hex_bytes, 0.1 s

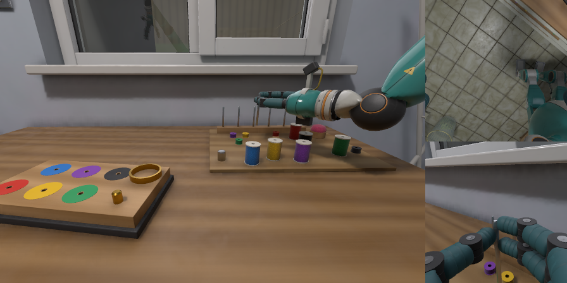R 127 64 498, -64 3 77, 77 -1 64, 0, tips 0 -9 144, 12 9 146, -12 9 146. L -467 -287 -78, 0 100 0, 83 0 56, 126, tips 0 75 145, 12 -74 147, -12 -74 147. Base. Head -34 20. Camera 193, 0 34 94, 100 0 0

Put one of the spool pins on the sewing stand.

8066E582E82D7F9805FFF800800800800800800800800800800800800800800800000800800800800800800800800800800800800800800
